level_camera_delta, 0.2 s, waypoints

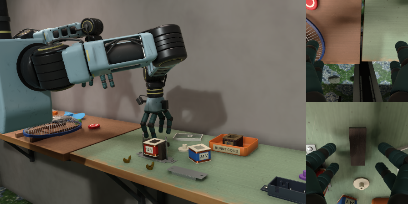R -4 317 1094, 0 100 -1, 66 1 75, 63, tips 19 -39 131, 19 40 131, -19 40 131, -19 -39 131. L -229 141 1222, 0 100 0, 75 0 -66, 112, tips 19 66 131, 19 -66 131, -19 -66 131, -19 66 131. Base. Camera 367, -1 18 98, 100 6 0

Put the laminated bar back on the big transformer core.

R500508500501500500499t500500500i500500500m500500500r500499500 L500500500 B500500500
